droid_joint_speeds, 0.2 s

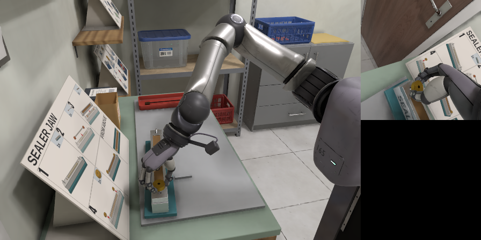R joints 127 37 50 115 74 44 -113, 508 -44 100, 0 0 -100, 95 30 0, 21, tips 12 22 104, 20 54 105, 5 57 105, -8 35 49. Torso joints 707. Base. Camera 525 413 544, -13 -85 -51, -99 16 -1

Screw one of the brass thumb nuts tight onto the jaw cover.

[-0.02, -0.01, 0.00, -0.02, -0.01, -0.01, 0.00, 0.92, 0.000, 0.000, 0.000, 0.000, 0.000, 0.000, 0.000, -0.006, -0.001, 0.005, 0.004, -0.001, 0.000, 0.000, 0.000, 0.00]
